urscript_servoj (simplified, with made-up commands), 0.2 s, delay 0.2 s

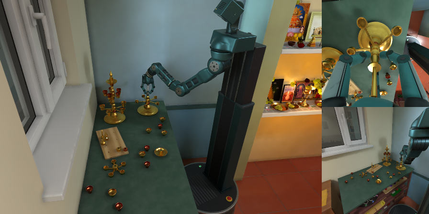R joints 69 38 80 10 -79 167, 295 -511 168, 0 0 -100, -59 81 0, 26, tips 0 -22 153, 18 10 152, -18 11 153. Torso joints 680. Base. Camera 980 967 1019, -41 -75 -51, -89 46 3
servoj([1.2073, 0.6668, 1.3907, 0.1749, -1.3799, 2.9086])
rq_move(210)
set_thumb([0.000, -0.022, 0.153])
set_index([0.018, 0.010, 0.152])
set_middle([-0.018, 0.011, 0.153])
set_torso([0.680])
set_base([0.000, 0.000, 0.0000])

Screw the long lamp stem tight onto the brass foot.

servoj([1.2065, 0.6662, 1.3918, 0.1775, -1.3815, 2.9027])
rq_move(202)
set_thumb([0.000, -0.023, 0.153])
set_index([0.020, 0.012, 0.152])
set_middle([-0.021, 0.012, 0.152])
set_base([0.000, 0.000, 0.0006])
